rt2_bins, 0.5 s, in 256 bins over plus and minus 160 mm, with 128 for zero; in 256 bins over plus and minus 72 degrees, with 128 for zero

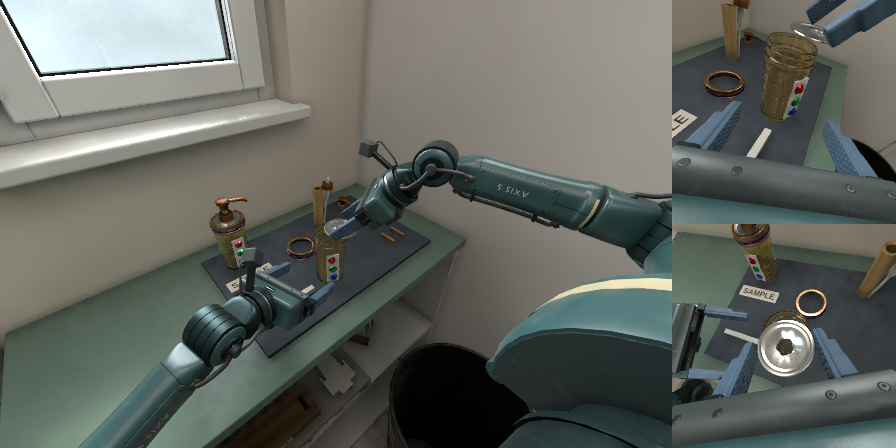R 494 -296 167, 54 45 -71, 64 -77 0, 65. L 470 -197 87, 44 -83 -34, -89 -46 0, 95. Base. Head -31 36. Camera 104 -45 500, 69 -42 -59, -51 -86 0

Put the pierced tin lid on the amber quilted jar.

0 137 133 126 128 128 128 108 128 128 128 128 128 128 35 128 128 128 128 128
